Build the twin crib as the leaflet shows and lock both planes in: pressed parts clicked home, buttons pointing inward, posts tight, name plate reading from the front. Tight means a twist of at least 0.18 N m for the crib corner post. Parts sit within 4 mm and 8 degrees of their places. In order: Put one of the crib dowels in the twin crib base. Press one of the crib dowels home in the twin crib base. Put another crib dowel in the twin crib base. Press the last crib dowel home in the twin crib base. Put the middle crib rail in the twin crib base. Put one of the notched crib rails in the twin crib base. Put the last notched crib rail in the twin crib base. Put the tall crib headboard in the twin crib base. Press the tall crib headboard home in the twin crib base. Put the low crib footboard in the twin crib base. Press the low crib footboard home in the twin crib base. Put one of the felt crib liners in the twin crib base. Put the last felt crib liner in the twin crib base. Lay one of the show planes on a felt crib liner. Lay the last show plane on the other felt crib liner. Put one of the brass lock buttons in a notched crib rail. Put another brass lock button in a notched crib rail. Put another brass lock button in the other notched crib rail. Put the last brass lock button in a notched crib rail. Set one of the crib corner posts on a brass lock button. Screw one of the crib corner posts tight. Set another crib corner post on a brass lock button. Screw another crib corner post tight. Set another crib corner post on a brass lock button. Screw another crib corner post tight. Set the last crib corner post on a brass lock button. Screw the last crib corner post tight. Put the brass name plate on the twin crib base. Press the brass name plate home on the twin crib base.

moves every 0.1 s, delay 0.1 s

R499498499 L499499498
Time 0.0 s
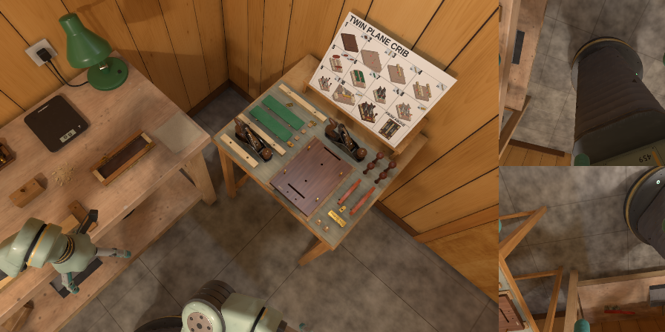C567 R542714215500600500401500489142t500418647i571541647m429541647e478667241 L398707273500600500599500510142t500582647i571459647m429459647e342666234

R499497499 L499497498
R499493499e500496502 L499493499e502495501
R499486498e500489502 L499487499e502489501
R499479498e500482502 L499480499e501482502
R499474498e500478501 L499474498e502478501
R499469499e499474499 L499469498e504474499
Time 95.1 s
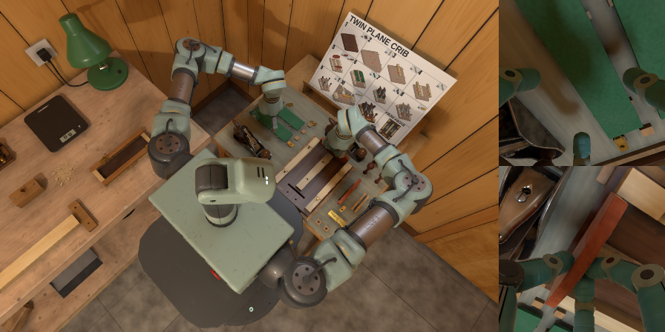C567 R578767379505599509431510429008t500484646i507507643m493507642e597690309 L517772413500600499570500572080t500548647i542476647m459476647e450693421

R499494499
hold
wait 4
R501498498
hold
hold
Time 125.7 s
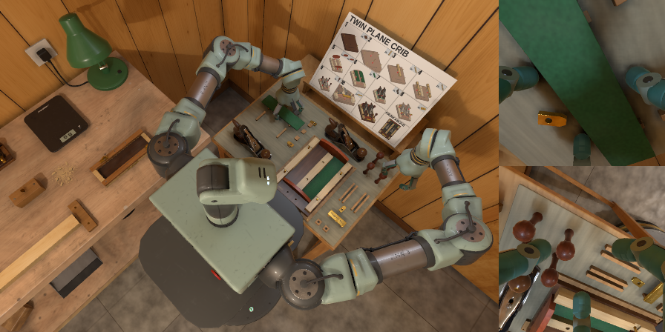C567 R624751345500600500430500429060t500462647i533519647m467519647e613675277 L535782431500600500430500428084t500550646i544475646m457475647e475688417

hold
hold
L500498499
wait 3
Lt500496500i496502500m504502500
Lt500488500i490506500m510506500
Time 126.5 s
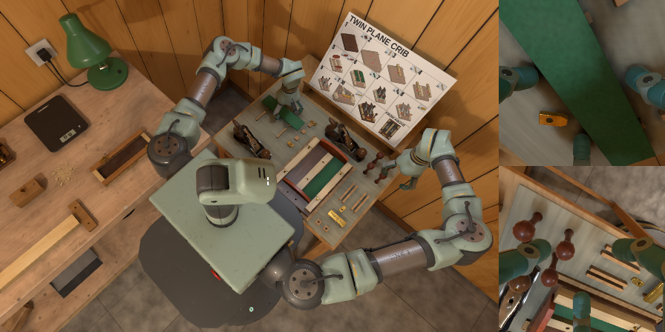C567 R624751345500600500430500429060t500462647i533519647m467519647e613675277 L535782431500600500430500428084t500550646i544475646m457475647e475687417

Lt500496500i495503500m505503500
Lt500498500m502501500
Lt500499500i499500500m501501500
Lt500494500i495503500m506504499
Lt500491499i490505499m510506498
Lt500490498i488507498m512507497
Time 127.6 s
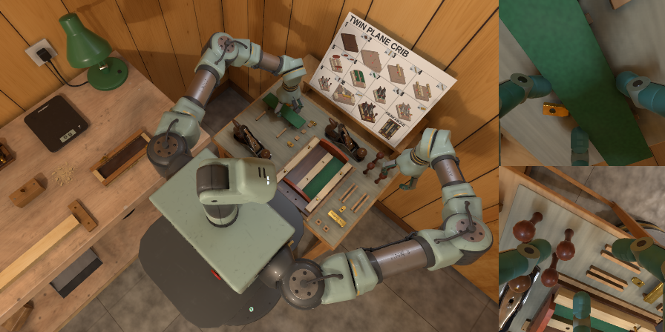C567 R624751345500600500430500429060t500462647i533519647m467519647e613675277 L536778430500600500431500427062t500541647i531480646m468479646e474684418

L510451454499468500500
L513463441499458500500i495507498m507510498
L516477432499452501500e516503495
L517487430499449501500t500489498i496507498m506511498e518520495
L517496429499448500500
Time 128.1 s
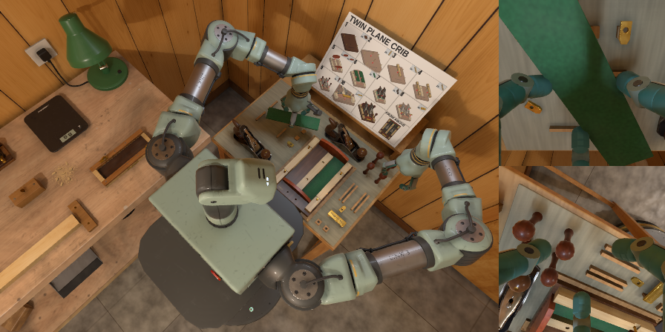C567 R624751345500600500430500429060t500462647i533519647m467519647e613675277 L541759406500600500483500402062t500542647i531481646m467480646e475673417

L516500431499448499500
L516505430499449499500
L515510432499450500500
L512516445499461500500
L507521464499474500500
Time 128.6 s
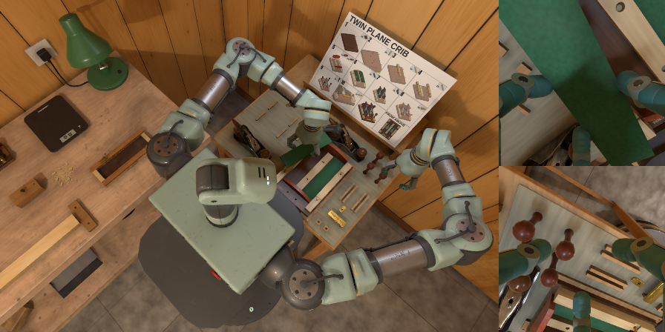C567 R624751345500600500430500429060t500462647i533519647m467519647e613674277 L549761375501600499559499419062t500542647i531481646m467480646e489684412

L503517483500487499500i498507499m506510498
hold
hold
hold
hold
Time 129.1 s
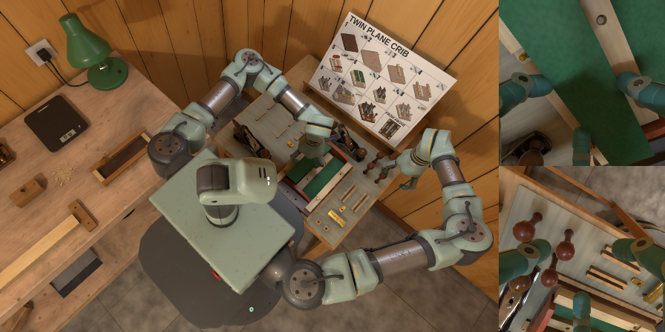C567 R624751345500600500430500429060t500462647i533519647m467519647e613674277 L551767368502600499572498430062t500542647i531481646m467480646e494691408

hold
hold
Lt500488497i499508499
L498499501
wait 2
L499499500
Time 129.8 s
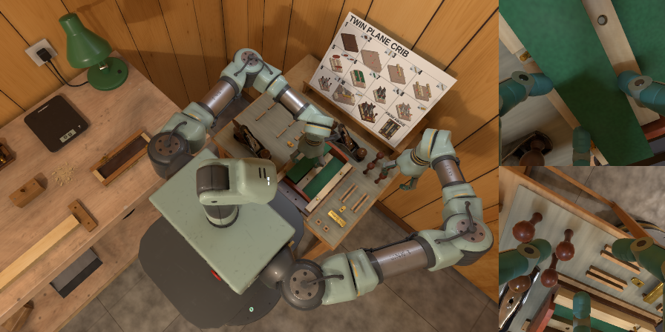C567 R624751345500600500430500429060t500462647i533519647m467519647e613674277 L551767369502600499572498430062t500543647i532482646m467481646e494691408

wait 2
L499502501500498500500
L499506503500497501500
L499509503
L499509502
L499509501
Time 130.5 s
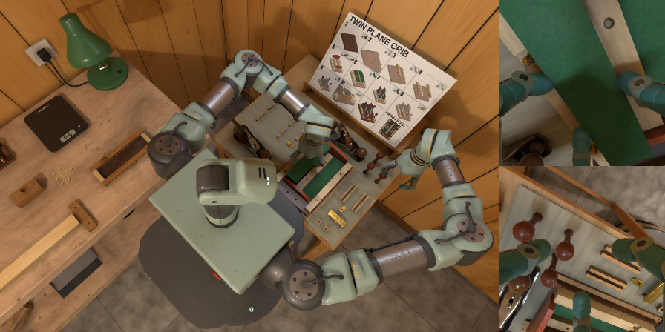C567 R624751345500600500430500429060t500462647i533519647m467519647e613674277 L551769370501600499573499432062t500543647i532483646m467481646e494692408

L499509501
hold
hold
hold
Lt500490498i498505499m504506498
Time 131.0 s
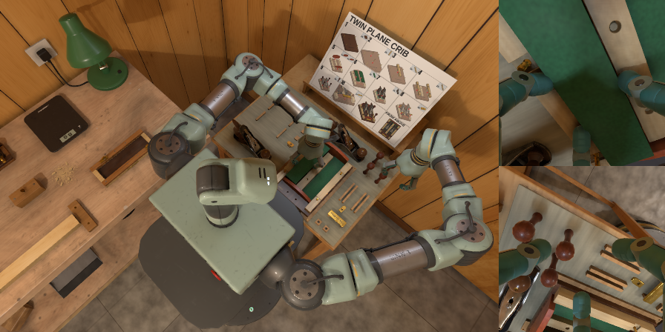C567 R624751345500600500430500429060t500462647i533519647m467519647e613674277 L551773370501600499573499432062t500543647i532483646m467481646e494694408

Lt500497500i499502500m501502500
Lt500501500i501500500m499500500
Lt500502500i502499500m498499500
Lt500503500i503498500m497499500
Lt500504500i504498500m496498500
Lt500504500i507496500m494497500
Lt500501500i506496500
Lt500498499
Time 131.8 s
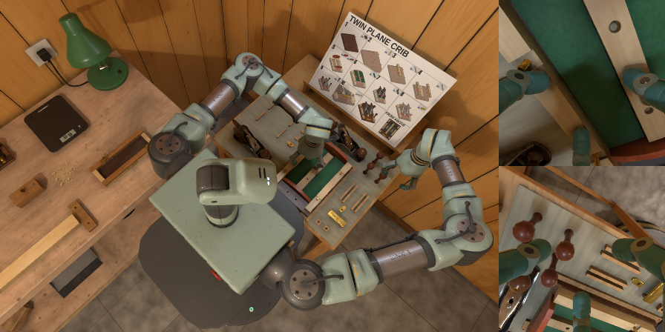C567 R624751345500600500430500429060t500462647i533519647m467519647e613674277 L551772370501600499573499432073t500549647i536480646m463478646e494694408

hold
Lt500499500m499500500
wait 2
Li501499501
L499498499
L499492499i502499501
L497485500500499500500i502499500
L491475502500494500500i501500500
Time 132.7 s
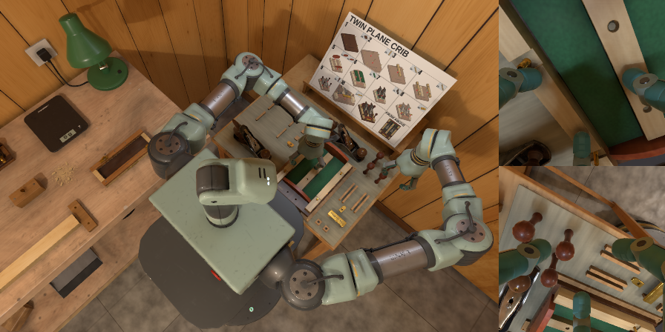C567 R624751345500600500430500429060t500462647i533519647m467519647e613674277 L551771370501600499573499432078t500547647i541476647m460477646e494694408

L482469505500487499500i500500499
L465468509500473499500
L448472514500460499500i499500500
L436481517499452499500
L433488518499449499500
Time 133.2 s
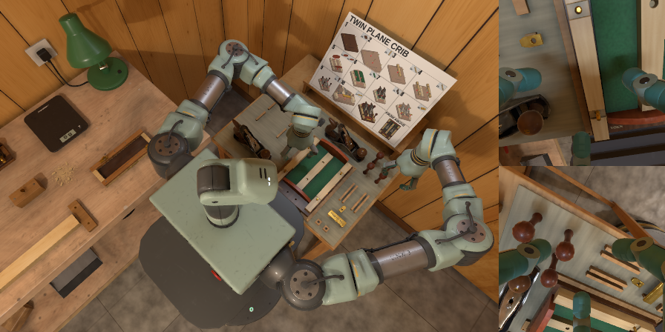C567 R624751345500600500430500429060t500462647i533519647m467519647e613674277 L538759374502600500593498464078t500547647i541476647m460477646e483688414

L432494518499448499500
L433496518500448499500
L435498517500449499500
L439499515500452499500
L449500512500460500500
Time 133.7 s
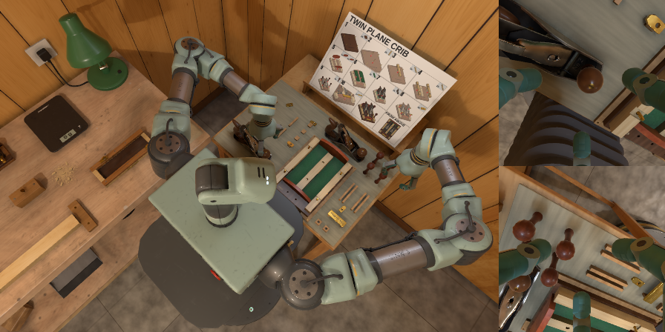C567 R624751345500600500430500429060t500462647i533519647m467519647e613674277 L507756382505600502590495543078t500547647i541476647m460477646e451692421

L461500509501470500500
L479499505501483501500
L491499502
L499499499500498501500
L500499499500500500500
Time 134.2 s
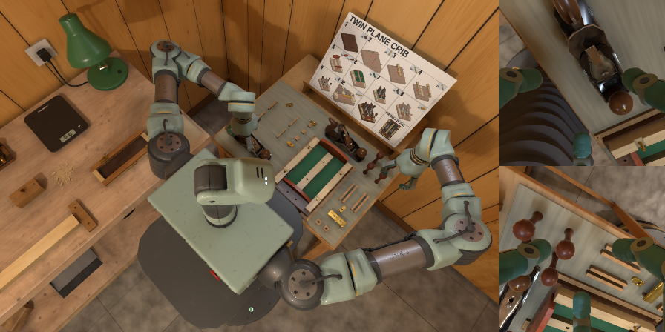C567 R623750345500600500430500429060t500462647i533519647m467519647e613674277 L494757386504600504569494572078t500547647i541476647m460477646e433693420

hold
hold
hold
hold
L500499498
hold
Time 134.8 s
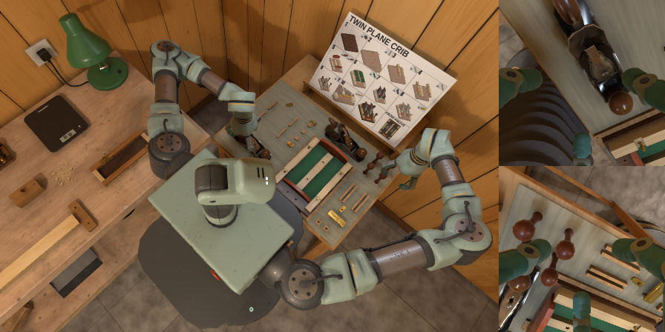C567 R624751345500600500430500429060t500462647i533519647m467519647e613674277 L494757386504600504569494572078t500547647i541476647m460477646e432693420

L500499498
hold
hold
Lt500509500i496503500m503502501
Li498502501m502501501
Lt500509499i498502501m502501501
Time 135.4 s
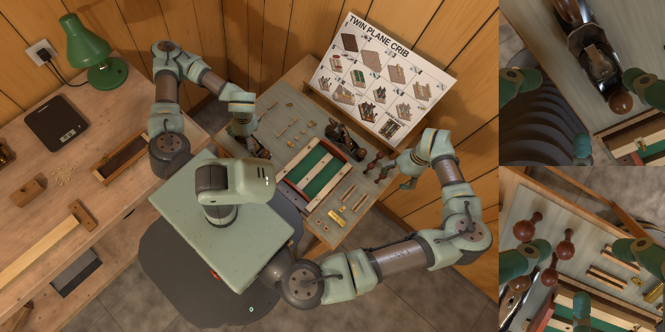C567 R624751345500600500430500429060t500462647i533519647m467519647e613674277 L495757385504600504569494572078t500549647i540477647m460477647e433693420

Lt500508499i498501501m502501501
Lt500506500i497501501m502501501
Lm502501501
Lt500503500i498501501m502501501
Lt500503500i498502501m502501501
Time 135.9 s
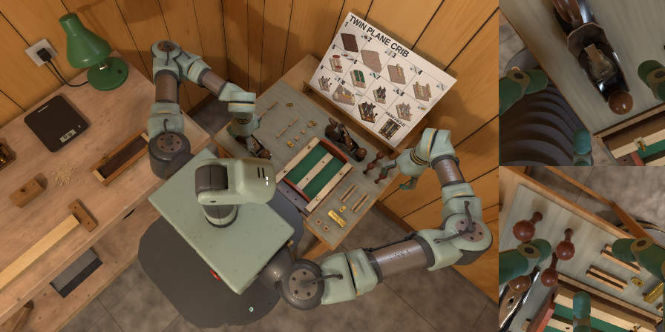C567 R624751345500600500430500429060t500462647i533519647m467519647e613674277 L495757385504600504569494572082t500561646i537479648m463479648e433693420

Li497502501m503502501
Li497502500
Lt500501500i496502500m504502500
Li496502500m504502500
Li496502500m504502500
L500500499t500499500i486508498m514508498
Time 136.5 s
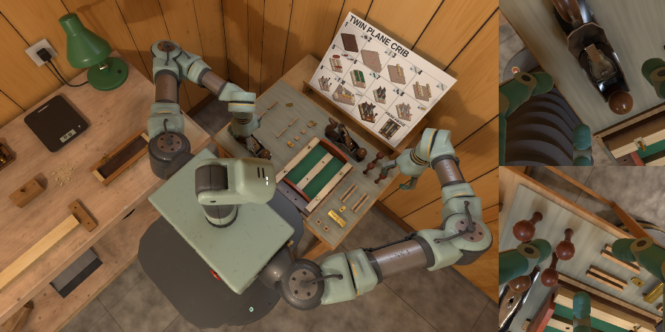C567 R624751345500600500430500429060t500462647i533519647m467519647e613674277 L495757385504600504569494572076t500565646i532482649m468481649e433693420

L500509499i486508498m514508498
L500520500i486508498m514508498
L499528500i491505498m509506498
L499531500i495503499
L499533500500500500500
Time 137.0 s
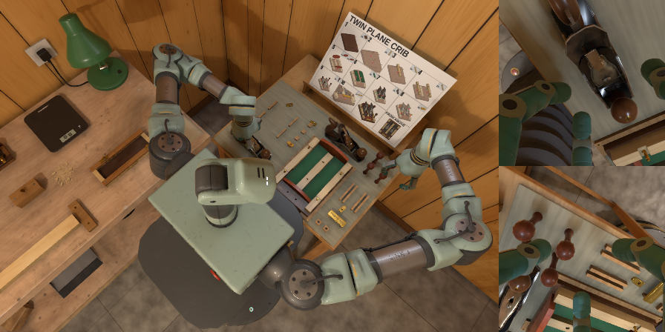C567 R624751345500600500430500429060t500462647i533519647m467519647e613674277 L495763386504600504569495572051t500564646i516491647m484491647e433697419

L500533499
L500530499m501500500
L499525499
L499515499
L499506499
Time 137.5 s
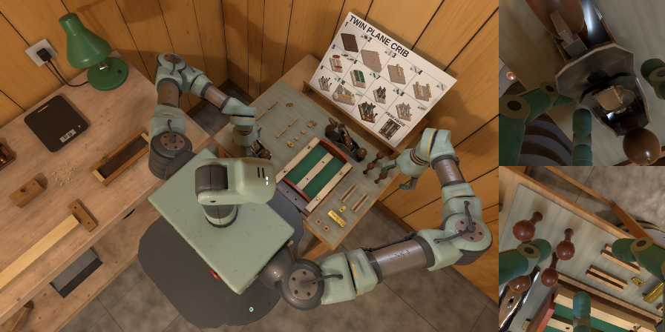C567 R624751345500600500430500429060t500462647i533519647m467519647e613674277 L495778386503600504569495572047t500564646i513492647m486492646e433705417

L500500499
hold
hold
Lt500476500i497502500m503502500
hold
Lt500478499
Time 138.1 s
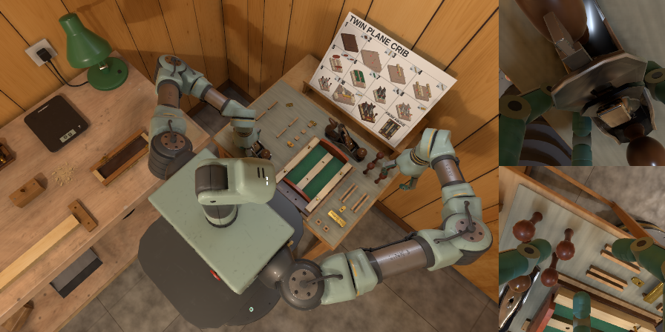C567 R624751345500600500430500429060t500462647i533519647m467519647e613674277 L495779386504600504569494572040t500555647i512493647m488493647e432706417

Lt500472496i497503500m503503500
Lt500467493i495506498m504507499
Li494510497m506511497
Li493517494m507517495
Li492523492m508522492
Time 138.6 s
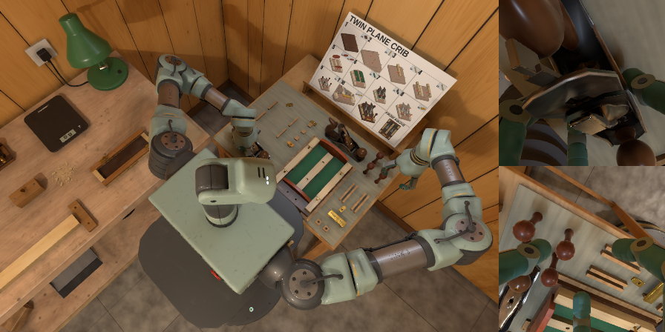C567 R624751345500600500430500429060t500462647i533519647m467519647e613674277 L495779386504600504569495572038t500547647i511487649m489487649e433706417

Li489524489m511524489
hold
hold
hold
L500489500500501500500
L502477499500502500500
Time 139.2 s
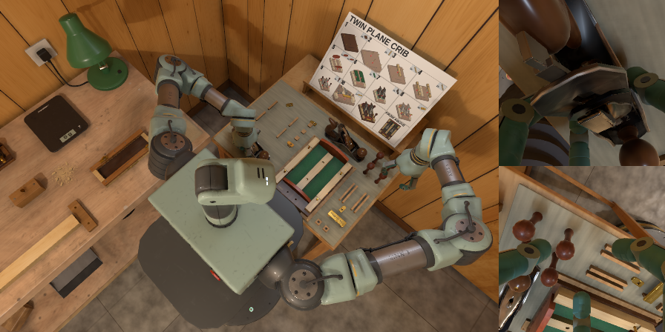C567 R624751345500600500430500429060t500462647i533519647m467519647e613674277 L495779386503600503569495572036t500549647i511490648m489490648e433706417

L508465498501506499500
L515459495501512499500
L523460492501518499500
L528465491500523499500
L532474490500526499500
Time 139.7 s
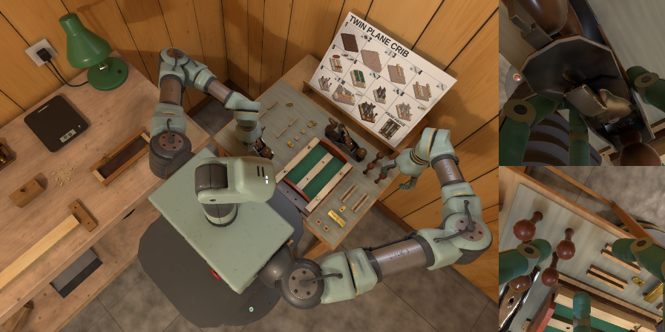C567 R623751346500600500430500429060t500462647i533519647m467519647e613674277 L498769385503600503576496565034t500550648i509491647m491491647e438700419

L534482490501528500500
L534487490501528500500
L534489490501527499500
L533492490500527499500
L532494490500527499500
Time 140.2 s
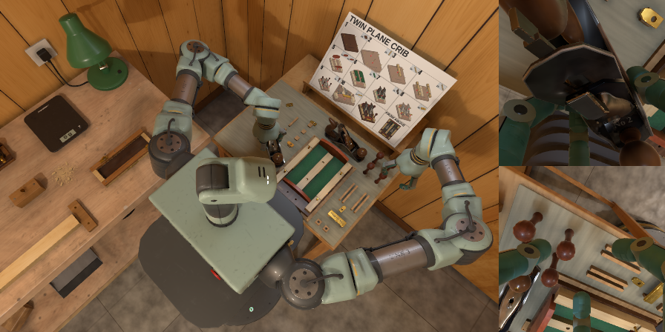C567 R624751345500600500430500429060t500462647i533519647m467519647e613674277 L515760381504600501597496524034t500550648i509492647m491491647e455694421

L533495490500528499500
L533495490501528499500
L533495490501527498500
L533496491500527498500
L533496491500527499500
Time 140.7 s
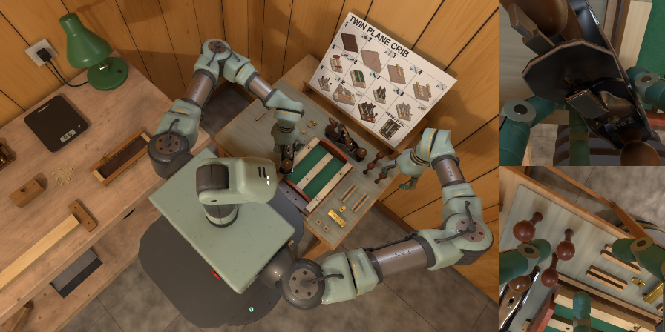C567 R624751345500600500430500429060t500462647i533519647m467519647e613674277 L530760376504600499598496480034t500550648i509492647m491491648e472691418

L533496491500528499500
L532496490500527499500
L531498491500526499500
L524503492500521499500
L516508495500514498500
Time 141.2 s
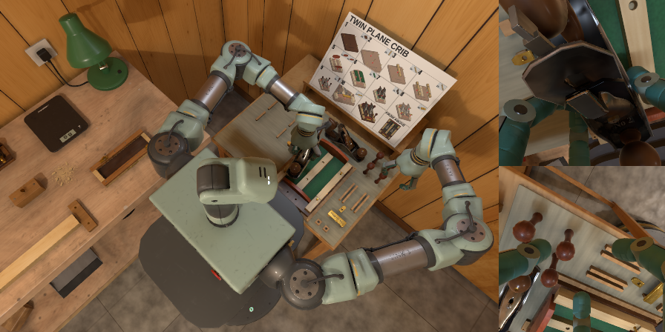C567 R624751345500600500430500429060t500462647i533519647m467519647e613674277 L546760372502600497580496440034t500550648i509492647m491491647e487688412

L507506497500507498500
hold
hold
L498496500
hold
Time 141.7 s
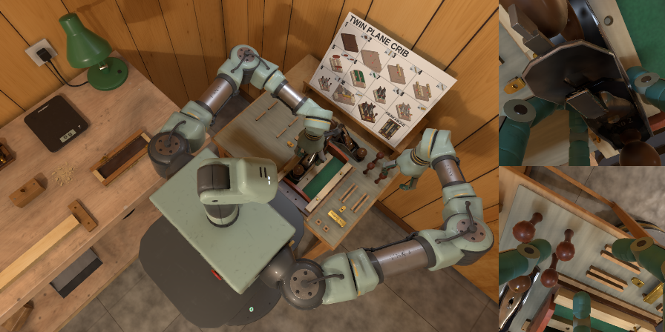C567 R624751345500600500430500429060t500462647i533519647m467519647e613674277 L550764371503600497572496430034t500550648i509492647m491491647e491689410

L498496499499500499500
hold
L498496499
L498498500500500500500
L498500501501500500500
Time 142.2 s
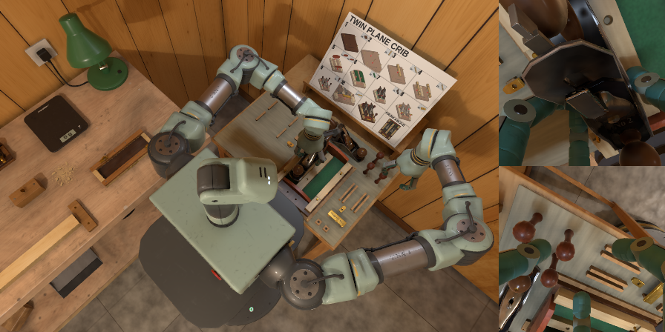C567 R624751345500600500430500429060t500462647i533519647m467519647e613674277 L550764371503600496572495430034t500550648i509492647m491491647e491689410

L498501501502500500500
L498501501
L498500500501499500500
L498500500501499500500
L498500500
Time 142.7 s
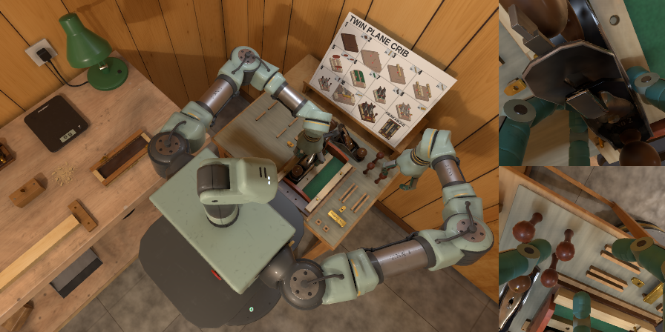C567 R624751345500600500430500429060t500462647i533519647m467519647e613674277 L550766371502600499572498431034t500550648i509492647m491491647e492690410

L498500500
L499499500
L499498500
L499498499
L498498499
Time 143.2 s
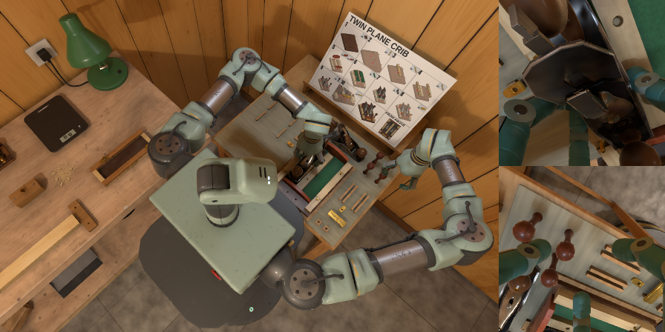C567 R624751345500600500430500429060t500462647i533519647m467519647e613674277 L550768372502600500572499431034t500550648i509492647m491491647e492691409

hold
L498498500
L498499500
L498501500
L499501499
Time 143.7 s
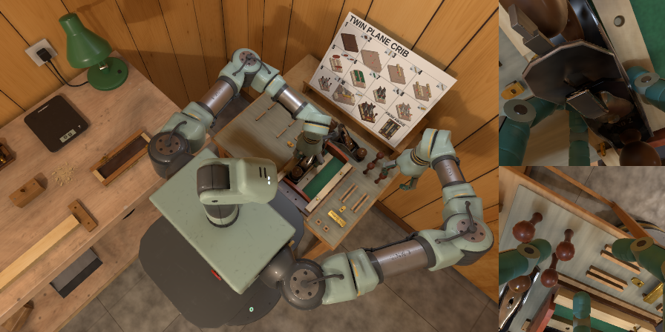C567 R624751345500600500430500429060t500462647i533519647m467519647e613674277 L550769372502600500572499431034t500550648i509492647m491491647e492692409

L499502499
L499501499
L498501499
L498501499
L498502500
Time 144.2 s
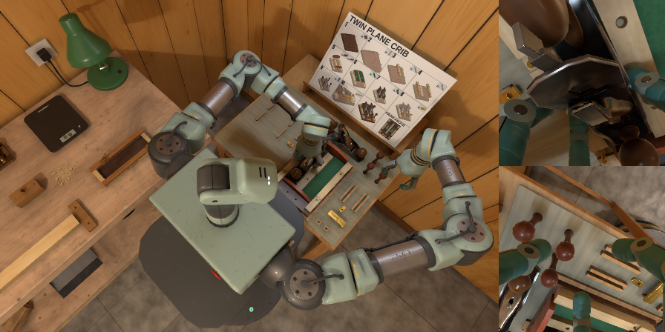C567 R624751345500600500430500429060t500462647i533519647m467519647e613674277 L550772371502600500572499431034t500550648i509492647m491491648e492693409

L499502500
L499503500
L499495500
hold
L499496500
